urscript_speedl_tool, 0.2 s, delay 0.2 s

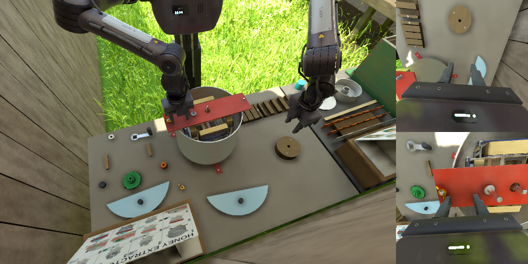R -84 662 476, 0 100 1, 94 0 35, 51. L 343 621 412, 0 100 0, 32 0 -95, 39. Base. Camera 945, -1 85 53, 100 1 0

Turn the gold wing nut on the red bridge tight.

speedl(in_tool([-0.014, -0.020, 0.001, 0.00, 0.00, 0.00]), a=5) # right
rq_move(136) # right
speedl(in_tool([0.000, 0.000, 0.000, 0.00, 0.00, 0.00]), a=5) # left
rq_move(164) # left
set_base([0.000, 0.000, 0.00])
